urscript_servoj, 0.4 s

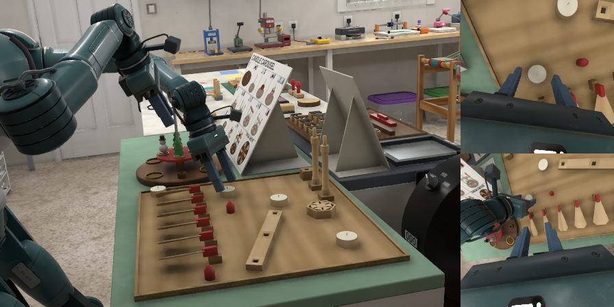R joints 86 52 -65 125 -98 89 75, 432 -146 227, 38 23 -90, -1 -97 -25, 30. L joints 88 6 -102 75 -103 62 43, 546 -59 41, 29 -17 -94, -50 -87 1, 58. Torso joints 406. Base. Camera 429 -1167 450, 12 95 -29, 99 -14 -8
servoj([1.4964, 0.8989, -1.1420, 2.1782, -1.7039, 1.5574, 1.3136]) # right
rq_move(186) # right
servoj([1.5276, 0.1060, -1.7855, 1.3005, -1.7892, 1.0839, 0.7566]) # left
rq_move(120) # left
set_torso([0.406])
set_base([0.000, 0.000, 0.0000])

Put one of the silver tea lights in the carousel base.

servoj([1.5016, 0.0883, -1.7954, 1.2619, -1.8018, 1.0613, 0.7447]) # left
set_base([0.000, 0.000, 0.0002])
